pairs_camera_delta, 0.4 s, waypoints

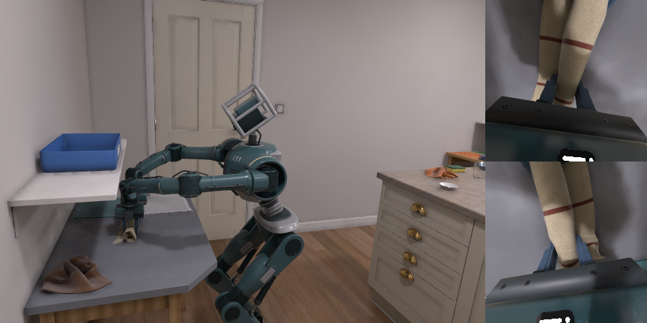R -499 266 1529, -4 99 13, -98 -1 -21, 34. L -476 297 1411, -7 95 32, 98 0 21, 33. Base. Camera 1426, 4 -97 -24

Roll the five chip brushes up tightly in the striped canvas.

R: position x=+0 y=-16 z=-7 rotation rx=-1.2 ry=-2.8 rz=+5.0 grip=-2 | L: position x=+2 y=-16 z=-7 rotation rx=-1.4 ry=-2.4 rz=+5.2 grip=-2 | base forward=+0 left=+0 turn_left=+0.0
